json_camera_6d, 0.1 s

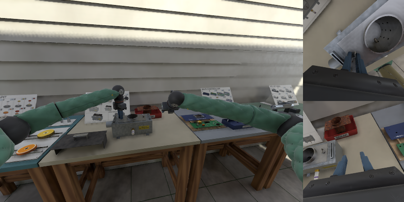R 109 73 741, -13 40 91, 99 -5 16, 40. L -241 126 793, -1 95 31, 76 20 -62, 14. Base. Camera 494, 0 -95 -31
{"right": {"position": [0.109, 0.073, 0.741], "rotation": [-0.105, -0.914, 0.392, 0.986, -0.045, 0.158], "gripper": 0.040}, "left": {"position": [-0.241, 0.126, 0.793], "rotation": [0.650, -0.230, 0.725, 0.760, 0.205, -0.617], "gripper": 0.014}, "base": [0.000, 0.000, 0.000]}

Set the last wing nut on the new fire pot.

{"right": {"position": [0.109, 0.073, 0.741], "rotation": [-0.104, -0.914, 0.392, 0.986, -0.045, 0.158], "gripper": 0.040}, "left": {"position": [-0.240, 0.126, 0.793], "rotation": [0.855, -0.157, 0.493, 0.518, 0.264, -0.814], "gripper": 0.000}, "base": [0.000, 0.000, 0.000]}
